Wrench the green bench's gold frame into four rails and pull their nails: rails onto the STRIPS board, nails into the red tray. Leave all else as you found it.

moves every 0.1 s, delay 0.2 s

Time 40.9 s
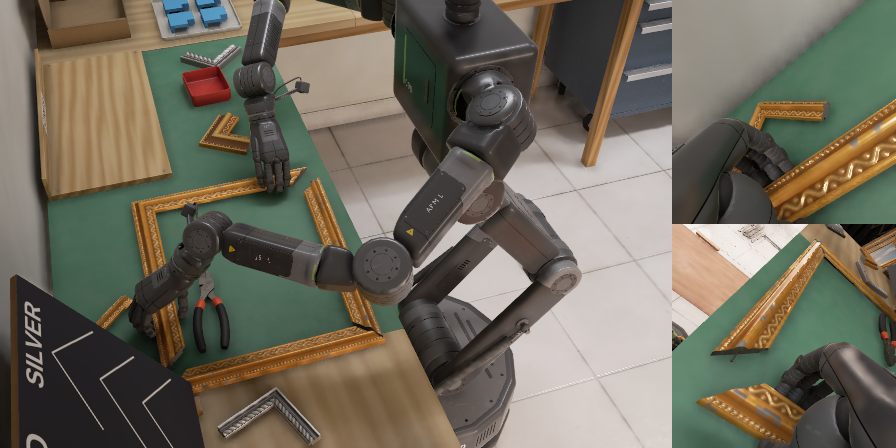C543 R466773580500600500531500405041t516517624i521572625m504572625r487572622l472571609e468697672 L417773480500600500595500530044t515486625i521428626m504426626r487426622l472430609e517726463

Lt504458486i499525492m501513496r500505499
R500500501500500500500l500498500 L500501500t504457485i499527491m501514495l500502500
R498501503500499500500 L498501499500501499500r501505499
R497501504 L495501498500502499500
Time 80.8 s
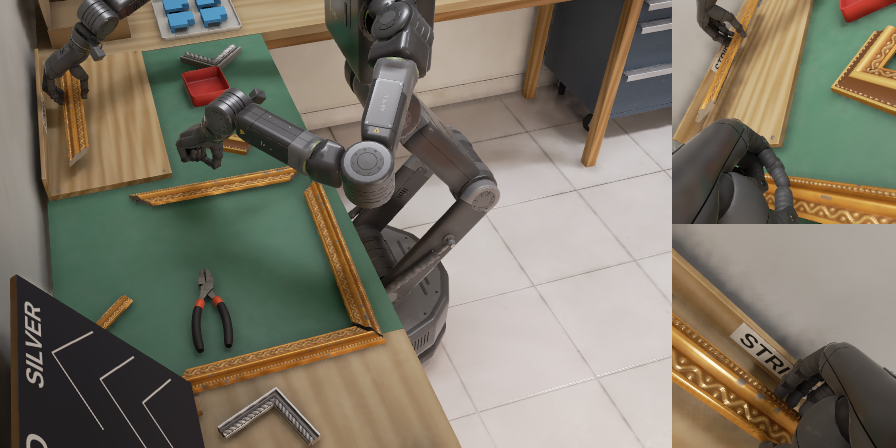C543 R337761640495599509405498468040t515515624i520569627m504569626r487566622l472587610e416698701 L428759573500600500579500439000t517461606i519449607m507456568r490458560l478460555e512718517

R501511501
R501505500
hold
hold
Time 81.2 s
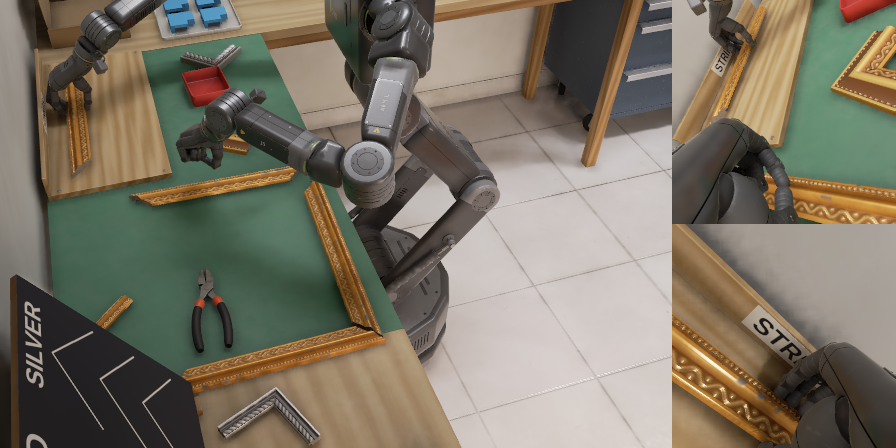C543 R337768640495599509405499468040t515515624i520569627m504569626r487566622l472587610e416702699 L428759573500600500579500439000t517461606i519449607m507456568r490458560l478460555e512718517

hold
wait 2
R500499503
hold
hold
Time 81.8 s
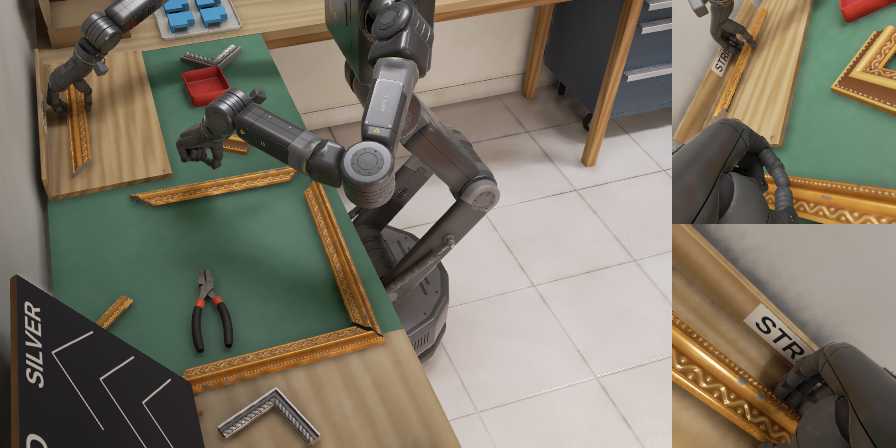C543 R337769640495599509405499468040t515515624i520569627m504569626r487566622l472587610e416702699 L428759573500600500579500439000t517461606i519449607m507456568r490458560l478460555e512718517

hold
Rt501522496i500488497m500494498r500497499 L498499525
R501498501t499500500i500499500m500499500r500499500l500501500 L495500550
R501494501t500499500i500501500m500501500r500501500 L493500563
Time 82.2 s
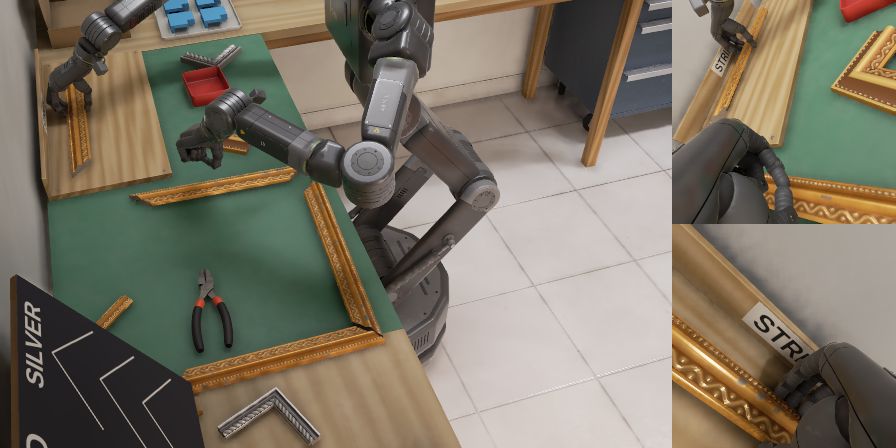C543 R337769641495599509405499468040t515515624i520569627m504569626r487566622l472587610e416703699 L428759574500600500579500439000t517461606i519449607m507456568r490458560l478460555e512718517

R501488502t500499500i500502500m500502500r500502500l500502499e499491502 L492499563
R501477502t500499500i500502500m500502500r500504500l500502499e498485504 L493499562
R503468503500499500500t500498500i500505499m500505500r500507500l500505498 L494500562
R509468511500497499500t500495500i500511499m500509500r500513500l500509497 L494500560
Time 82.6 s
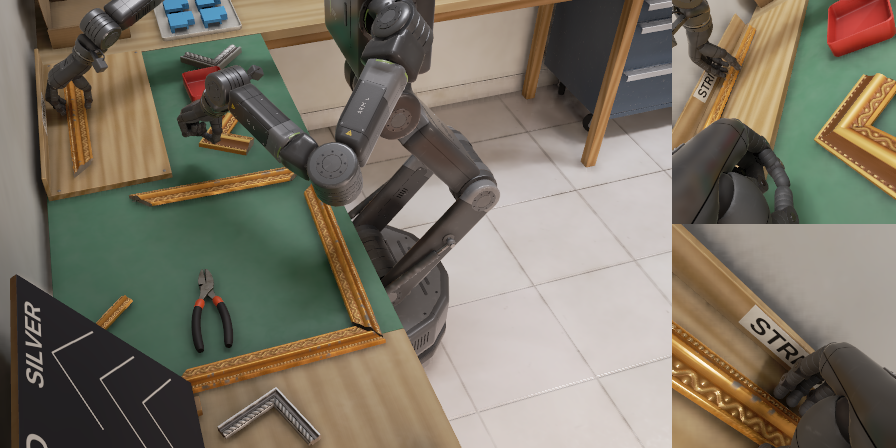C543 R337766641495599509405499468044t515512624i521571627m503571626r487567622l472588609e416701700 L425760599500600500579500439000t517461606i519449607m507456568r490458560l478460555e498725525

R515472521499495499500t500494500i500513499m500512500r500514500l500510496 L494500560
R522477533498492499500t500497500i500508499r500511500l500507497 L494500561
R528481541497489498500t500501500m501504499 L494500561
R532483547497487498500l501500500e519491563 L493499561500499500500e469503548
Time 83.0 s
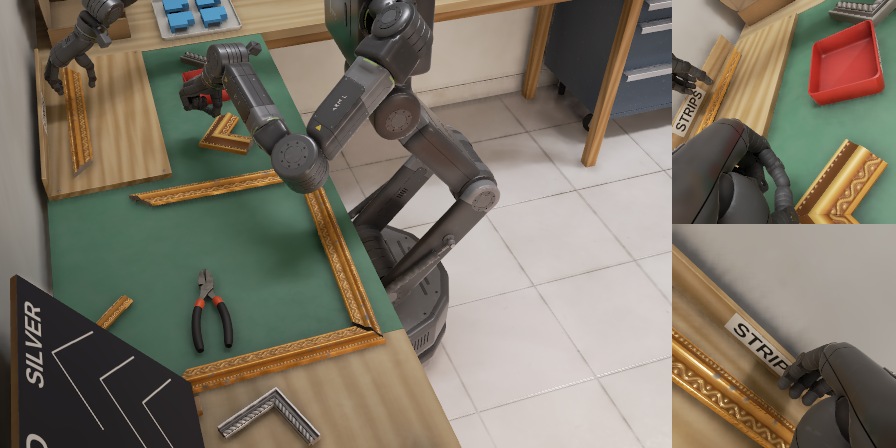C543 R341754647496600508407499463061t515507624i521584626m503582626r487582622l472599605e416694709 L422760624500600500579500439000t517461606i519449607m507456568r490458560l478460555e481732541

R534484548498487497500l500498501e524492560 L494500560e472500550
R534484548498487497500l500497501e528494556 L494500559e476499551
R534485547498487497500l500497502e532497552 L494500559e479497552
R534484547498487498500l500497501e535498548 L494499559e475481547
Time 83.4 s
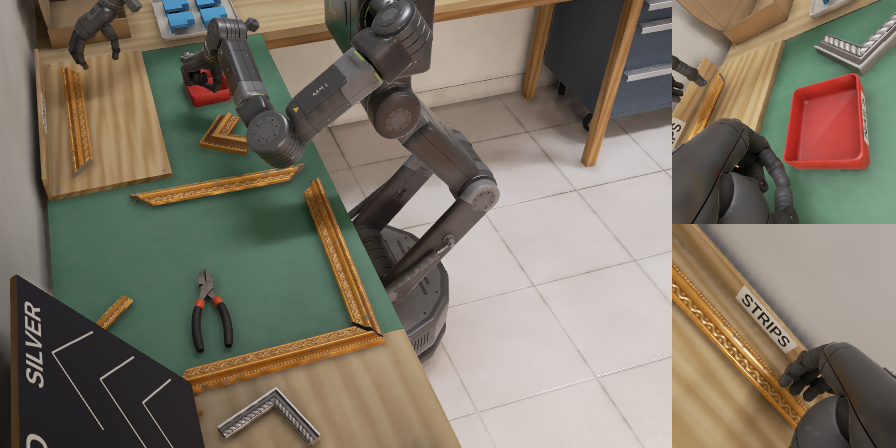C543 R354747666497600504415500447061t515509624i521585625m504584625r487585622l472599605e424690735 L419761650500600499579499439000t517461606i519449607m507456568r490458560l478460555e467733562

R532485543498487498500l500496502e535499542 L495499555e474467540
R520490527498492498500l500496502 L497499533e483474524
R508496509l500496502 L499499511e494489509
Rl500497501
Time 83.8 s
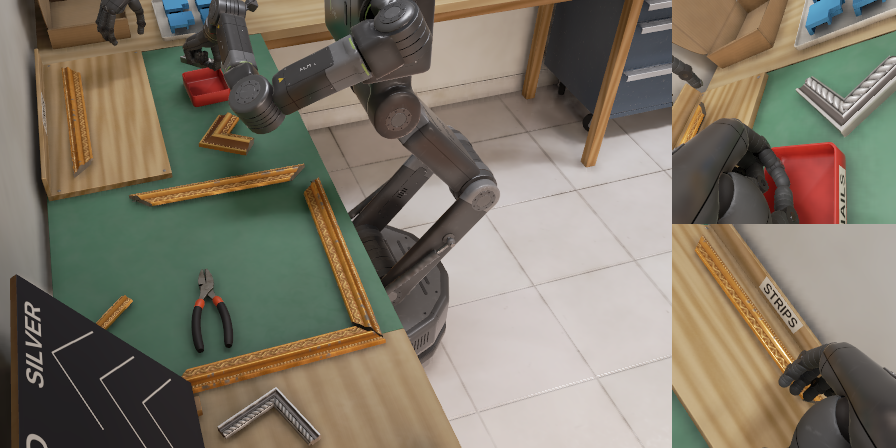C543 R367742685499600500426499433061t515509624i521585625m504584625r487585622l472594607e438689755 L417761674500600499579499439000t517461606i519449607m507456568r490458560l478460555e457726582

Rl500497501
Rl500497501
Rl500497500
hold
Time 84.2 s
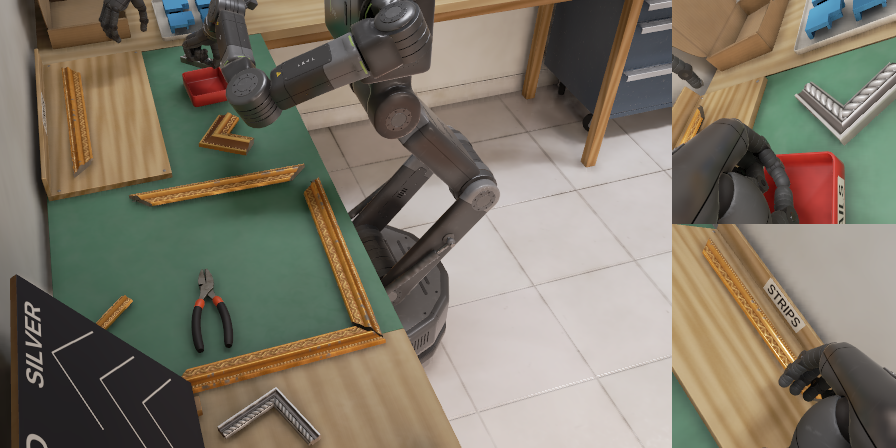C543 R368741685500600500426500432061t515509624i521585625m504584625r487585622l472590609e440689757 L416761675500600500580500439000t517461606i519449607m507456568r490458560l478460555e456723584

L502498500
R501498499
hold
hold
L504509498e500499497
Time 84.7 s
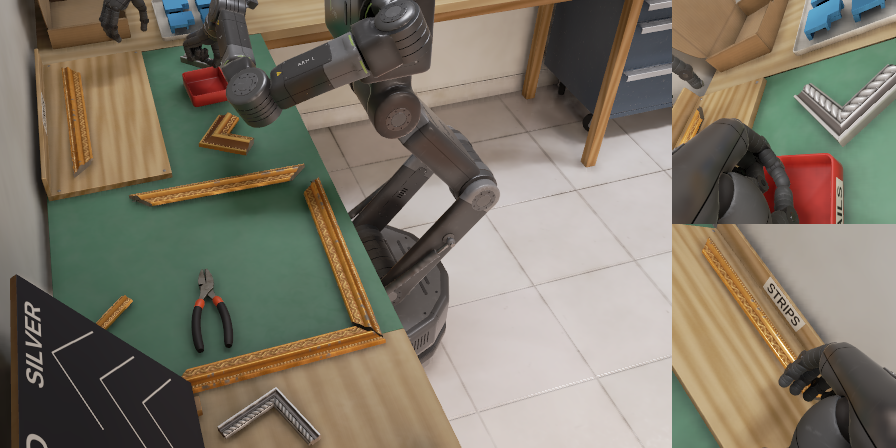C543 R368741685500600500426500433061t515509624i521585625m504584625r487585622l472587609e440689757 L416761675500600500579500439000t517461606i519449607m507456568r490458560l478460555e456723584

L506519496e500498494
L505524496e501502495
L502521498
L501521499
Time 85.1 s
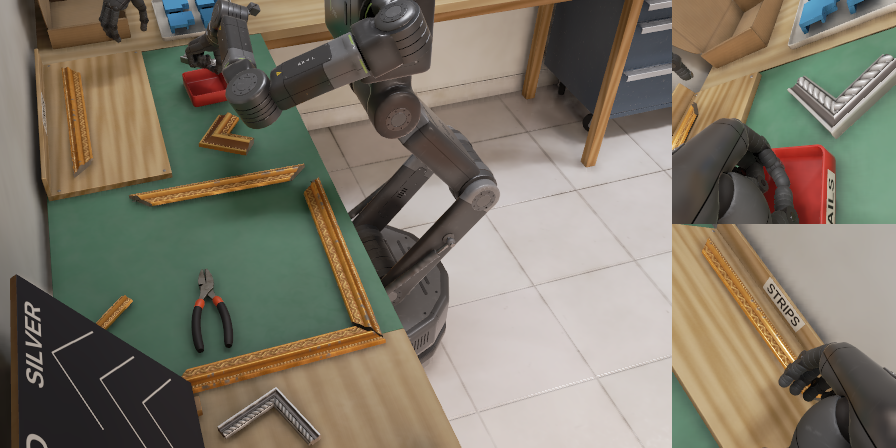C543 R368741685500600500426500433061t515509624i521585625m504584625r487585622l472587609e440689757 L418766674500600500579500439000t517461606i519449607m507456568r490458560l478460555e456723582

L501519500
L501511499
hold
L501499499
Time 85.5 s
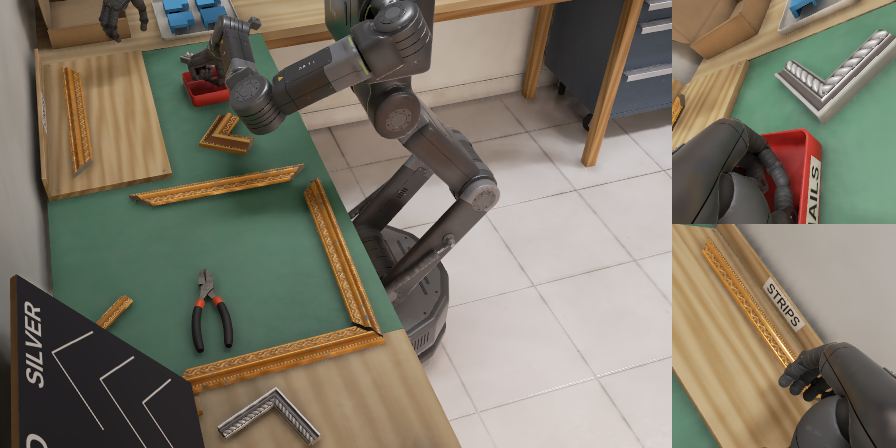C543 R368741685500600500426500433061t515509624i521585625m504584625r487585622l472587609e440689757 L418775674500600500579500439000t517461606i519449607m507456568r490458560l478460555e458727582

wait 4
L501498499
hold
hold
L501499499
hold
Li500501499m500500501r500501501
Lt501502500i500496500m500500502r500501503l500500502
Lt501506502i499490500m500499504r500501505l501502503
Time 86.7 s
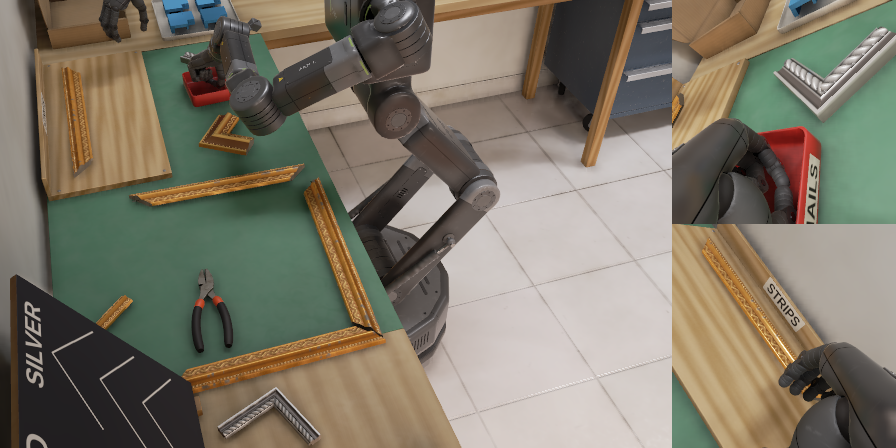C543 R368741685500600500426500433061t515509624i521585625m504584625r487585622l472587609e440689757 L418775674500600500579500439000t517461606i519449607m507456568r490458560l478460555e458727582

Lt500507501i498489501r500501505l501501503
Lm500500502r500500502l500501502
Lm500500502r500500501l500500502
Li500499500
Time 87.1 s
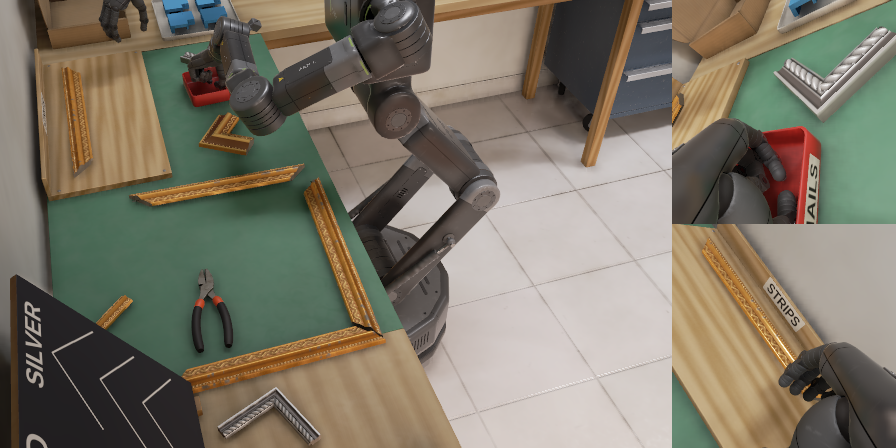C543 R368741685500600500426500433061t515509624i521585625m504584625r487585622l472587609e440689757 L418775674500600500579500439005t518467607i518439608m507455572r490460565l479461558e458727582

Lm500500501
L501493499m500501501
L501483499
L501472499
L501465500
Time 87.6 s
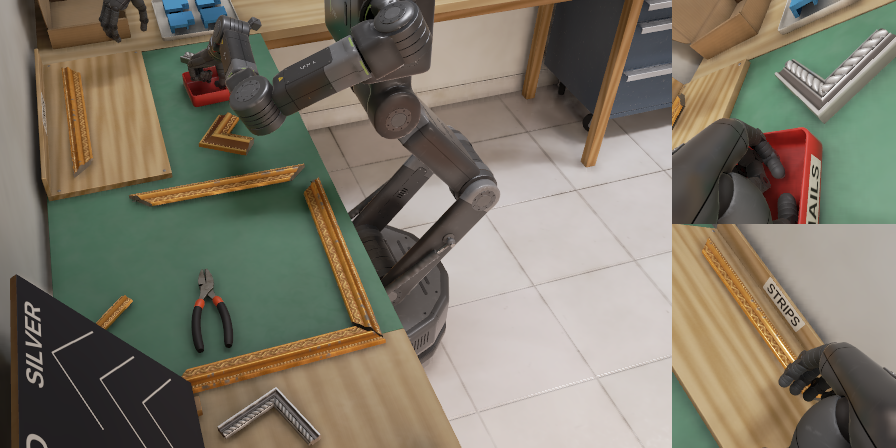C543 R368741685500600500426500433061t515509624i521585625m504584625r487585622l472587609e440689757 L418773674500600500579500439007t517469607i518437608m507456574r490460566l479461559e458727582

L501461500e489473500
L502460500e487463499
L501468499e491471499
L502485499e496487501
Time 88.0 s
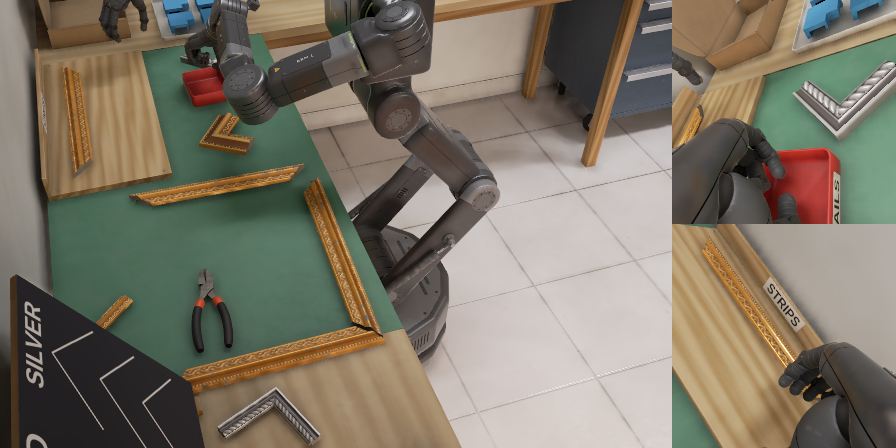C543 R368741685500600500426500433061t515509624i521585625m504584625r487585622l472587609e440689757 L417759674500600500579500439007t517469607i518437608m507456574r490460566l479461559e455720582

L501496499
hold
hold
hold
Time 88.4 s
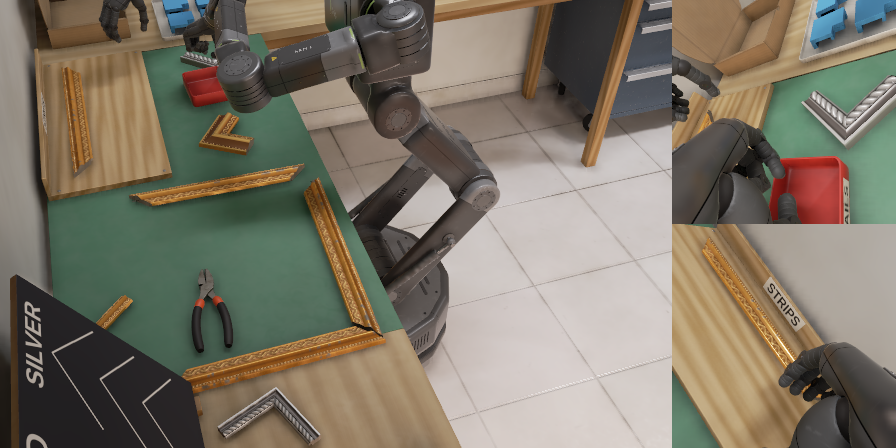C543 R368741685500600500426500433061t515509624i521585625m504584625r487585622l472587609e440689757 L418753674500600500579500439007t517469607i518437608m507456574r490460566l479461559e452712581

L502499500
Lt501503504i499496505m499500504r500500501
Lt501514514i499483515m498495523r500502512l501501504
Lt500530517i501468516m497472543r497488541l501499526
L501499499t500535511i503468509m499448543r496456553l497476546
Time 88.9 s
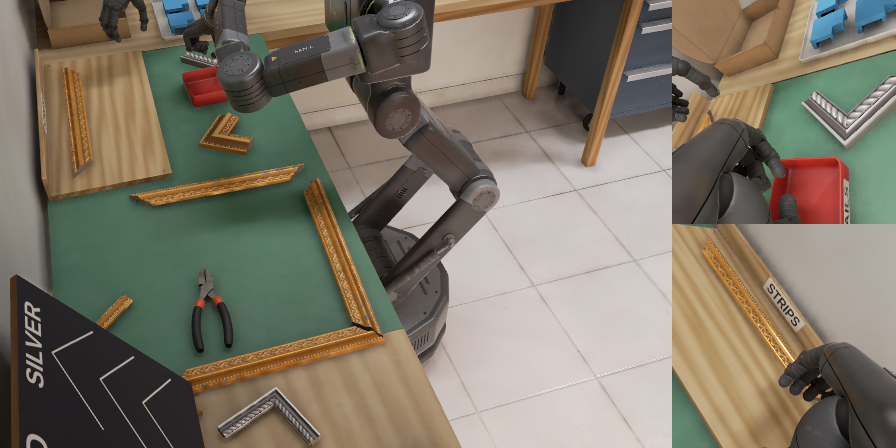C543 R368741685500600500426500433061t515509624i521585625m504584625r487585622l472587609e440689757 L418753674500600500579500439010t518471610i517434612m506457577r491460567l479461560e452712581

Lt498528502i502479500m500449525r497439539l491442538
Lt497514498i503490498m499466506r499452513l491441515
Lt498506499m500484500r501475499l497465497
Li501497499r501488498l501487495
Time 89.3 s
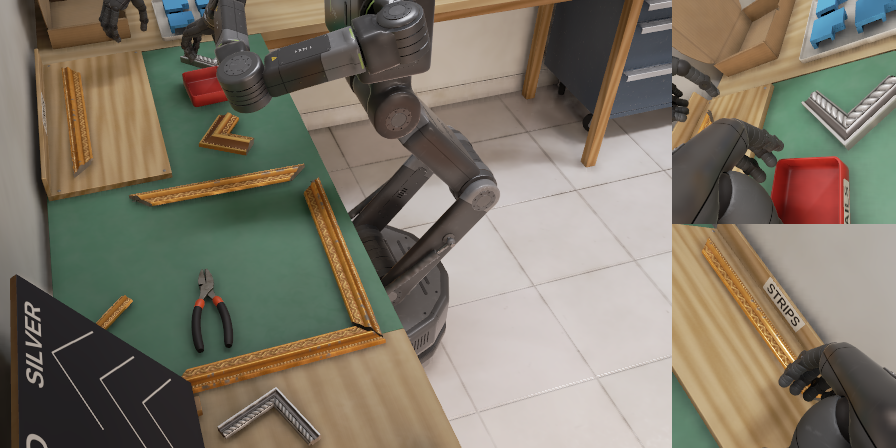C543 R368741685500600500426500433061t515509624i521585625m504584625r487585622l472587609e440689757 L418753674500600500579500439093t517509624i520397625m504405626r487411624l473421610e452712581

Lm500497500l501493496
hold
hold
hold
hold
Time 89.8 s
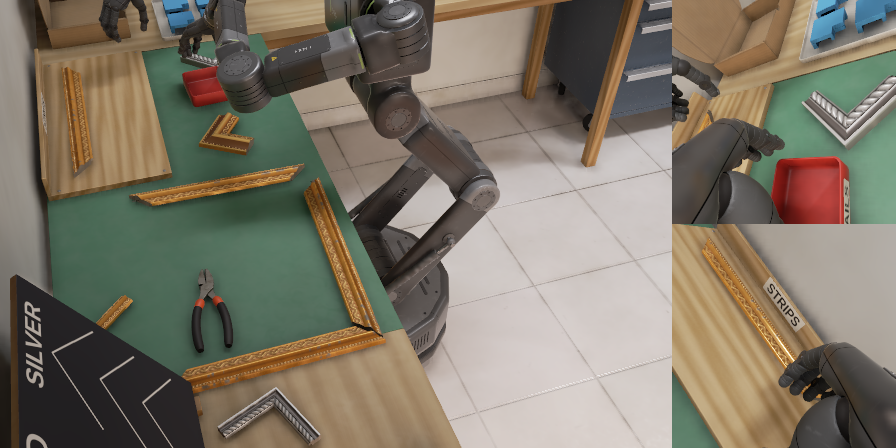C543 R368741685500600500426500433061t515509624i521585625m504584625r487585622l472587609e440689757 L418753674500600500579500439096t516512623i521397625m504394625r488393622l472397603e452712581

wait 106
Li499498499m500513500r500505500l500499499
Li497498499m500539491r499527498l501513505
Li495497499m501555468r501559478l504544501
Lm502544454r502557453l506559475
Li497498499m502520462r503532450l505544452
Lr501508473l501515460
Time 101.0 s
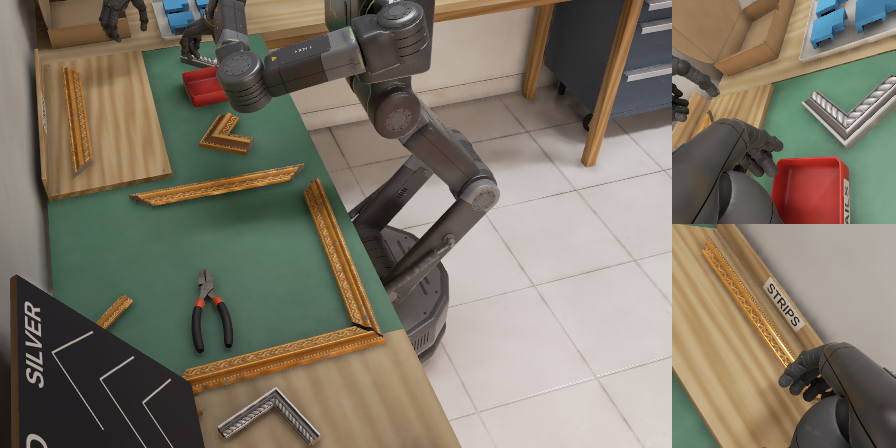C543 R368741685500600500426500433061t515509624i521585625m504584625r487585622l472587609e440689757 L418753674500600500579500439081t516512623i518396625m504436613r487428618l474418611e452712581

Lm500501494l500500483
Lr500500498l501500496
L502499490501499500500t499491501i500504501r500499495l501499496
L504501467501495500500t499485502i500510502r500499496e505497471
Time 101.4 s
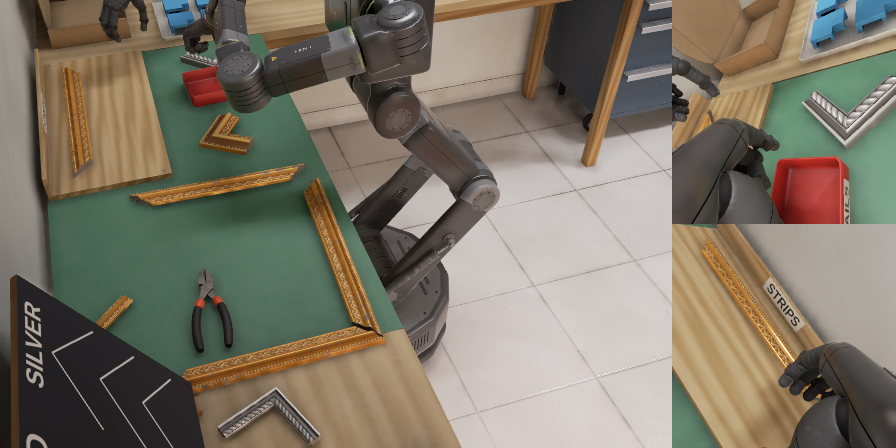C543 R368741685500600500426500433061t515509624i521585625m504584625r487585622l472587609e440689757 L418753674500600500579500439072t516512623i515394624m506456575r490461571l478462563e452712581

L506502445500491500500t500486499i500511501e510496453
L507502436500490500500t500489494i500513496e516499448
L508503436500490500500t500489486i500511491e521502448
L508503438500491500500t501489485i501512484e524500452
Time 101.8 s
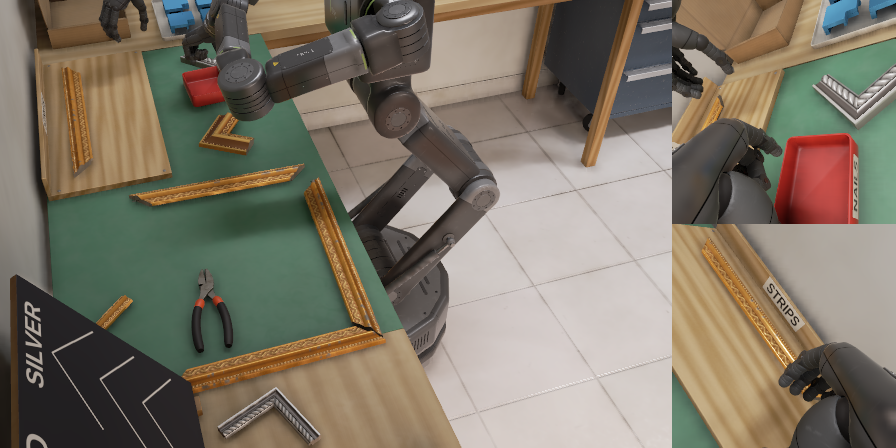C543 R368741685500600500426500433061t515509624i521585625m504584625r487585622l472587609e440689757 L418754662500600500583501445053t515498624i515404626m506457575r490460566l479461560e454711570

L508504439499491500500t501490489i501511487
L507503438499490499500t501488494i501510492
L507503438500490499500t501487498i501510498
L507503437500490500500t501489499i501511499
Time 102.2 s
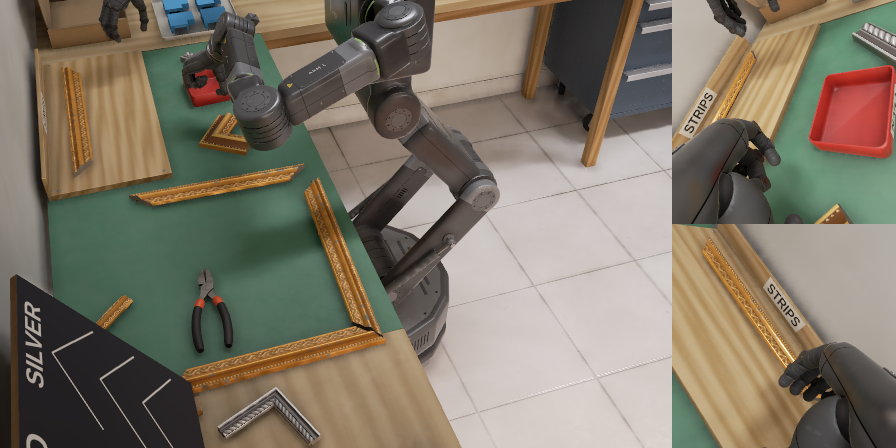C543 R368741685500600500426500433061t515509624i521585625m504584625r487585622l472587609e441689757 L421756636499600501590501457029t516484609i516422610m506457575r490460566l479461559e465712548

L508503437500490500500t500502500i500501500m500500499e541494461
L507502438500490500500t499509500i500501500e542491465
L507502439500490500500t500503500i500504500e544491469
L507503439500491500500t501497500m500500501e545491473
